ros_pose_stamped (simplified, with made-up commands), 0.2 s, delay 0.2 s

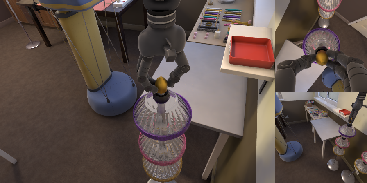R 920 -633 1145, 0 0 -100, -80 -59 0, 26, tips 0 -25 176, 15 24 178, -15 24 178. Base. Camera 1082 -972 1500, -42 56 -71, 85 51 -10
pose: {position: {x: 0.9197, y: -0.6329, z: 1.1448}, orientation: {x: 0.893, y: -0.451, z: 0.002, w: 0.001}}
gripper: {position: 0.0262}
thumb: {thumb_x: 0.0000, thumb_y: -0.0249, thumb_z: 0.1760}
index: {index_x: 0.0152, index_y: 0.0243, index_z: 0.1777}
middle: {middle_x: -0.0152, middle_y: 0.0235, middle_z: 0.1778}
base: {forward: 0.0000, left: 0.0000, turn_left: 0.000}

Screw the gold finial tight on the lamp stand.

pose: {position: {x: 0.9199, y: -0.6345, z: 1.1448}, orientation: {x: 0.632, y: -0.775, z: 0.003, w: -0.002}}
gripper: {position: 0.0112}
thumb: {thumb_x: 0.0000, thumb_y: -0.0167, thumb_z: 0.1735}
index: {index_x: 0.0152, index_y: 0.0167, index_z: 0.1756}
middle: {middle_x: -0.0152, middle_y: 0.0156, middle_z: 0.1752}
base: {forward: 0.0000, left: 0.0001, turn_left: 0.000}
